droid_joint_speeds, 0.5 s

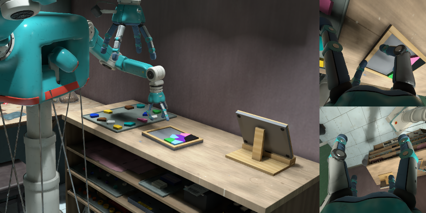R joints 108 59 -81 69 -69 105 125, 522 -294 504, 0 0 -100, 0 100 0, 126, tips 0 -73 123, 72 0 123, 0 72 123, -72 0 123. L joints -4 60 -10 110 -126 83 73, 325 477 73, 8 2 -100, 62 78 7, 44, tips 0 29 123, 94 0 111, 0 -29 124, -96 0 109. Torso joints 580. Base. Camera 984 -1274 676, -33 90 -28, 93 36 5

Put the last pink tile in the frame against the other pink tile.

[0.00, 0.00, 0.00, 0.00, 0.00, 0.00, 0.00, 0.00, 0.000, 0.000, 0.000, 0.000, 0.000, 0.000, 0.000, 0.000, 0.000, 0.000, 0.000, 0.000, -0.68, 0.17, 0.40, -0.10, 0.25, -0.31, -0.26, 0.65, 0.000, 0.000, 0.000, 0.000, 0.000, 0.000, 0.000, 0.000, 0.000, 0.000, 0.000, 0.000, 0.000, 0.000, 0.000, 0.000]
